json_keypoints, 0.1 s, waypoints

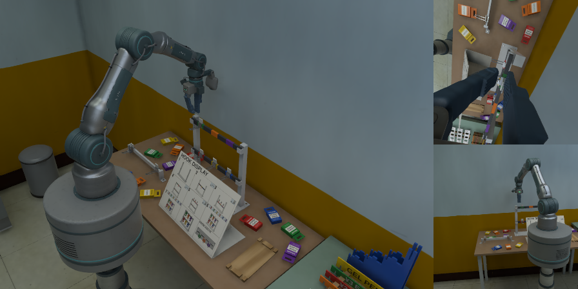R 633 -67 412, -1 0 -100, 94 -34 -1, 16. Base. Camera -685 -928 1240, 73 41 -55, 50 -87 1
{"arm": {"points": [635.0, -67.3, 532.3, 616.3, -60.9, 412.6, 650.2, -73.0, 412.1]}, "base": [0.0, 0.0, 0.000]}

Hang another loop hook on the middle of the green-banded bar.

{"arm": {"points": [643.7, -12.8, 512.1, 616.9, -5.9, 393.7, 653.6, -18.7, 391.1]}, "base": [0.0, -0.3, 0.000]}
